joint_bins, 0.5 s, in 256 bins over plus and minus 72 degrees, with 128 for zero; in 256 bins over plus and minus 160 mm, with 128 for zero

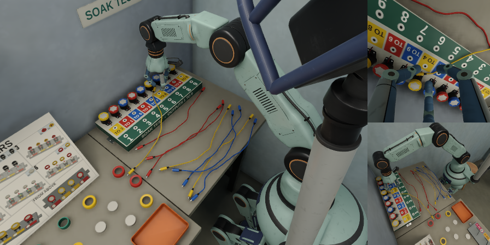R joints 5 36 63 1 69 -95, 601 -51 106, 1 0 -100, -1 100 0, 37, tips 0 -27 146, 23 13 147, -22 13 146. Torso joints 169. Base. Camera -1 489 781, 43 -49 -76, -77 -64 -3

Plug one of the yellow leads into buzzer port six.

128 128 128 128 128 128 34 128 136 128 122 124 128 134 124 128 128 128 128 128
